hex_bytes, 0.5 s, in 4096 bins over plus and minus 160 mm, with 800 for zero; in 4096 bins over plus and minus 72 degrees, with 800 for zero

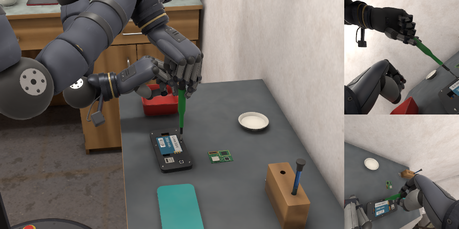R 17 468 788, -4 99 -15, 90 -3 -44, 2, tips 15 35 124, 16 59 125, 6 45 63, -10 43 56, -22 42 50. L 8 527 901, 83 49 25, -51 86 2, 0, tips 21 -44 80, 18 -48 125, 6 -43 74, -10 -40 67, -22 -39 60. Base. Camera 1489, 0 56 83, 100 1 0

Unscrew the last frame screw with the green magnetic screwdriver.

8018067FC800800800FFF800800800800800800800800800800800800800800800800800800800800800FFF800800800800800800800800800800800800800800800800800800
